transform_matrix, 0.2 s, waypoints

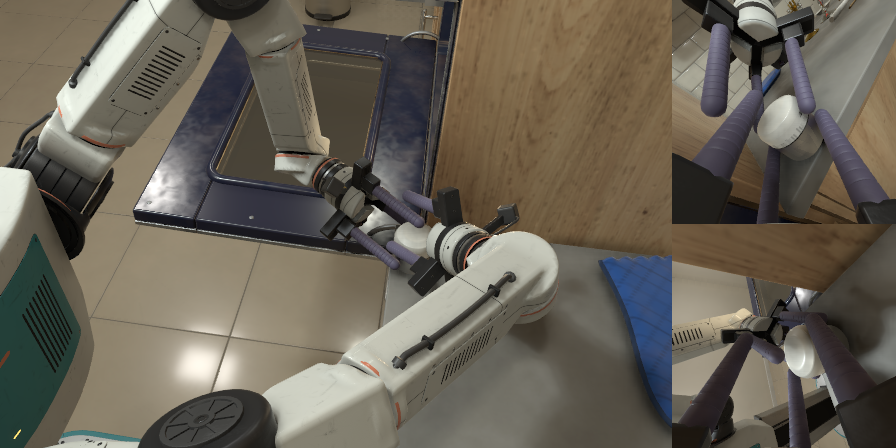R 556 322 70, -48 73 -48, 86 28 -43, 72. L 556 319 41, 81 -59 -9, -55 -68 -49, 72. Camera 538 -334 731, -10 69 -72, 99 16 1
right matrix: 0.184 0.855 -0.485 0.556 0.619 0.282 0.733 0.322 0.763 -0.435 -0.478 0.070; gripper: 0.072
left matrix: -0.230 -0.547 0.805 0.556 -0.447 -0.675 -0.587 0.319 0.865 -0.495 -0.089 0.041; gripper: 0.072

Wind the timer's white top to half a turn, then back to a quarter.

right matrix: 0.277 0.887 -0.369 0.556 0.578 0.153 0.801 0.323 0.767 -0.435 -0.471 0.071; gripper: 0.063
left matrix: -0.228 -0.549 0.804 0.556 -0.451 -0.672 -0.587 0.317 0.863 -0.497 -0.094 0.041; gripper: 0.062
